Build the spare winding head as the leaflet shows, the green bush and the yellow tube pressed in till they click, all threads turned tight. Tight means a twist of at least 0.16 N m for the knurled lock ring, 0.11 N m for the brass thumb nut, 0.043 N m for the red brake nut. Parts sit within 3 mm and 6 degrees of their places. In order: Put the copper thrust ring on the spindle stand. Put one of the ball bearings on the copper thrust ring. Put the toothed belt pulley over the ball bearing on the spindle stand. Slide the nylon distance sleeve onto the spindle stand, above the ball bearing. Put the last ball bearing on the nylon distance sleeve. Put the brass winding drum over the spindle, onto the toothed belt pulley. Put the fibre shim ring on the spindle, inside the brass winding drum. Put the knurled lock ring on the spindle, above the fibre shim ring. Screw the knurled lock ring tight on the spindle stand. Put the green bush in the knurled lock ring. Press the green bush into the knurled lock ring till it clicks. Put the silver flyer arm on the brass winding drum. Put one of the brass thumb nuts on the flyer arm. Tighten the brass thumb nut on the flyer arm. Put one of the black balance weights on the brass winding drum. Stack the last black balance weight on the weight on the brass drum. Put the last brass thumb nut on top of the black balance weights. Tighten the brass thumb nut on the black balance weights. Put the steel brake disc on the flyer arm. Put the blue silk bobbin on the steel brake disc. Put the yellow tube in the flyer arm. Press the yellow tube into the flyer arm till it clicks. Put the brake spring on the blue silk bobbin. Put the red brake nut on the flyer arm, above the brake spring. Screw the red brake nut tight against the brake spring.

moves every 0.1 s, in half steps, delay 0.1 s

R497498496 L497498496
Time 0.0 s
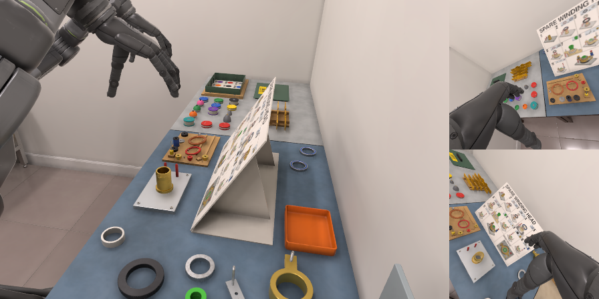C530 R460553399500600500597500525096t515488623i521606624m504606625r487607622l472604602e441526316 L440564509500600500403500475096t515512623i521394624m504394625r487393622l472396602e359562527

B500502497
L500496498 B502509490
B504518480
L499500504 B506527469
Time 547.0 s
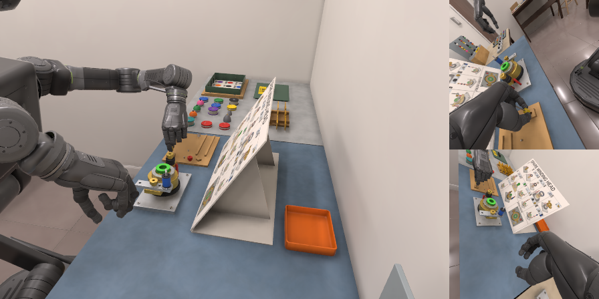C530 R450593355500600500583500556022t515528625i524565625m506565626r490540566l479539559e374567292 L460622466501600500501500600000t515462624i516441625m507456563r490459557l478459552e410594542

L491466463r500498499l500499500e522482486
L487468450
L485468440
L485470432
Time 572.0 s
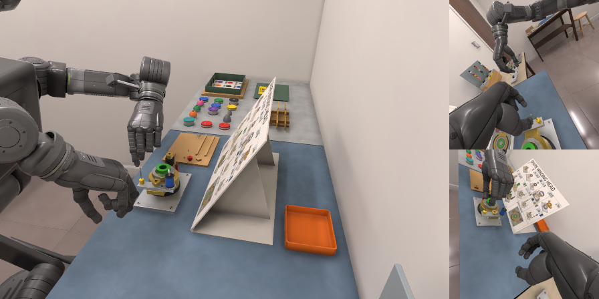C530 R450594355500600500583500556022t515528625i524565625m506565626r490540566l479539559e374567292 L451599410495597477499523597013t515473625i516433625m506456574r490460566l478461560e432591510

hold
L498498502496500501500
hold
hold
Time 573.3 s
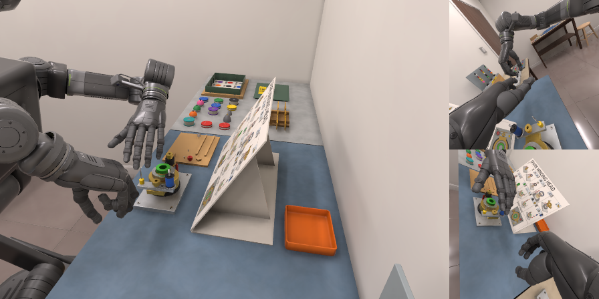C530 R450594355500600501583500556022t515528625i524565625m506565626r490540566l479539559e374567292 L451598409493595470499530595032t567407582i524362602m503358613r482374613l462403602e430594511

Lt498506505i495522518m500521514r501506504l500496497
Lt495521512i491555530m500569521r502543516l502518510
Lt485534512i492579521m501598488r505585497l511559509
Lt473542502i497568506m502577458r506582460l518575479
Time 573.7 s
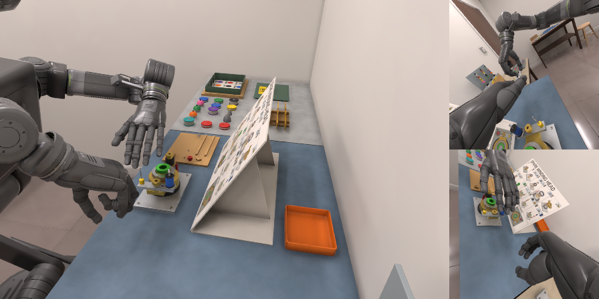C530 R450594355500600501583500556022t515528625i524565625m506565626r490540566l479539559e374567292 L451598409493595470499530595010t556406583i520383619m504379622r484378614l459387594e430594511

Lt471538494i501537497m501535457r505547451l514553459
Ll510518466
Lt491510497i500503499m501502493
Lt496501497m501500495r500500494l501500495
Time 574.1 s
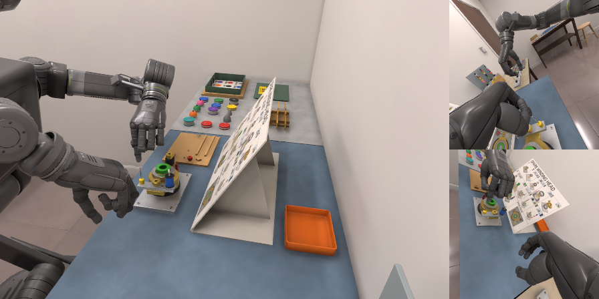C530 R450594355500600500583500556022t515528625i524565625m506565626r490540566l479539559e374567292 L451598410493595470499530595000t527453585i517450625m506456579r490460572l477462565e430594511

Lt499501498
L498502500t499501498m500500498
L498504500
L498506502t499500499
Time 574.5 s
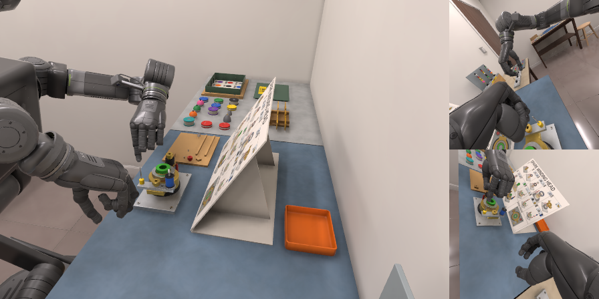C530 R450594355500600500583500556022t515528625i524565625m506565626r490540566l479539559e374567292 L451598409493595470499530595000t523456582i517453624m506456575r490460566l478462560e430594511

L498504502
L498504502t499499499
L496504503
hold
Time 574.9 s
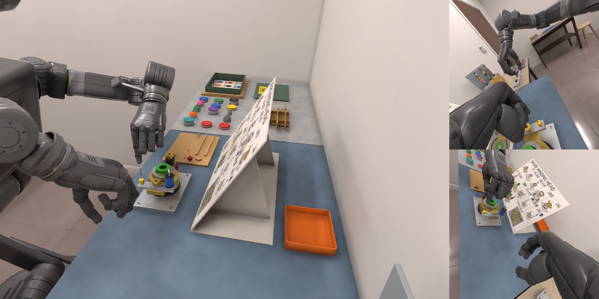C530 R450594355500600500583500556022t515528625i524565625m506565626r490540566l479539559e374567292 L451600409493595470499530595000t522456581i517453624m506456574r490460566l478462560e430595512

hold
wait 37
L498500502
L498502502
L498504502
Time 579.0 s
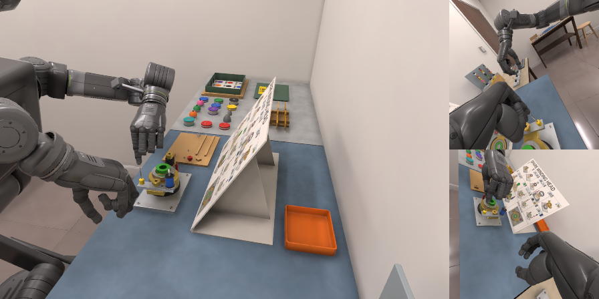C530 R450594355500600501583500556022t515528625i524565625m506565626r490540566l479539559e374567292 L451600410493595470499530595000t521456580i517453624m506456574r490460566l478462560e430595512

L498504502
L498504502
L496502503
L496502503
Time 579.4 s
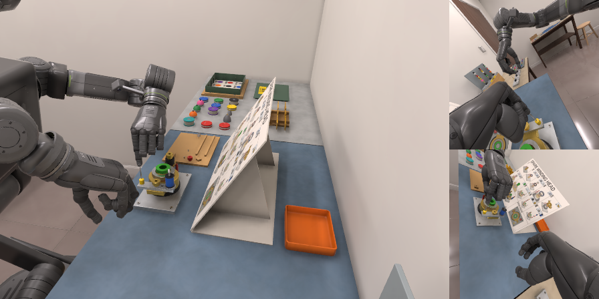C530 R450594355500600500583500556022t515528625i524565625m506565626r490540566l479539559e374567292 L451602410493595470499530595000t521456580i517453624m506456574r490460566l478462560e430596512

L498502500
L498504500
hold
L498502502
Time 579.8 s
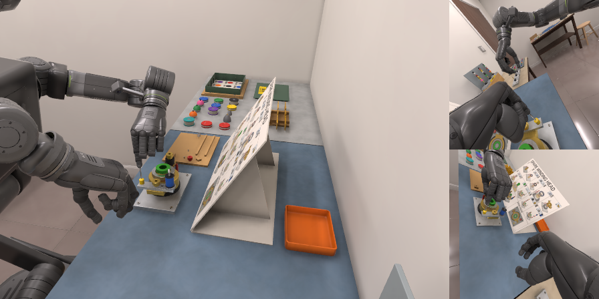C530 R450594355500600501583500556022t515528625i524565625m506565626r490540566l479539559e374567292 L451603409493595470499530595000t521456580i517453624m506456574r490460566l478462560e429596512

L498502502
hold
hold
L498502502i500498501
L498506502
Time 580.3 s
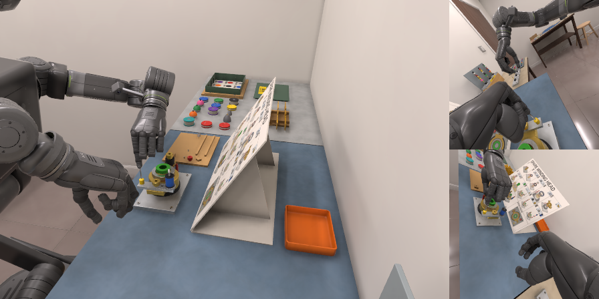C530 R450594355500600501583500556022t515528625i524565625m506565626r490540566l479539559e374567292 L451603410493595470499530595000t521456580i517453624m506456574r490460566l478462560e429597512

L498508502
L498510502
L498514502
L498516502
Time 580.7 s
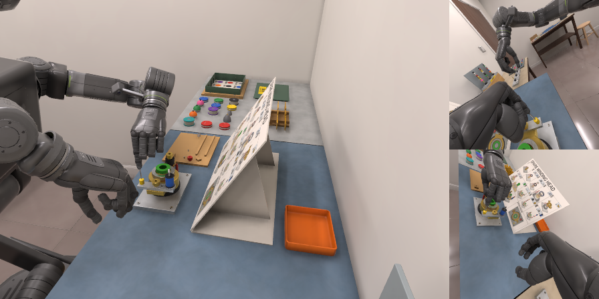C530 R450593355500600500583500556022t515528625i524565625m506565626r490540566l479539559e374567292 L451603410493595469499531595000t521456580i517452625m506456574r490460566l478462560e429597512

L498518502i499500500
L498520502
L498524502
L498524502
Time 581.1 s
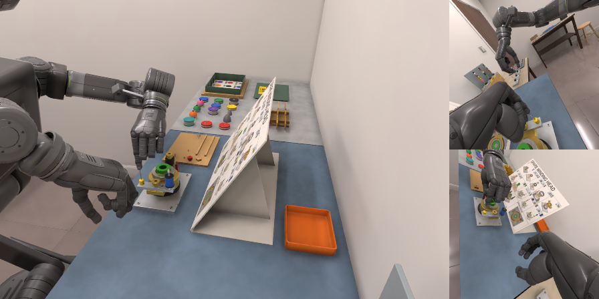C530 R450593355500600500583500556022t515528625i524565625m506565626r490540566l479539559e374567292 L451604410493595469499531595000t521456580i517452625m506456574r490460566l478462560e429598512

L500526502
L500526502
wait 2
L501518504
L501512504
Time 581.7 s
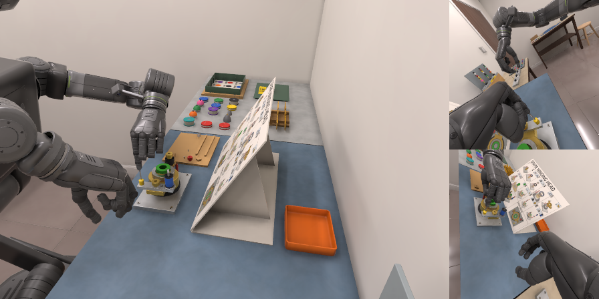C530 R450593355500600501583500556022t515528625i524565625m506565626r490540566l479539559e374567292 L451604409493595468499532595000t521456580i517452625m506456574r490460566l478462560e429598512

L500502502
L498490502
L498480502
L496472501
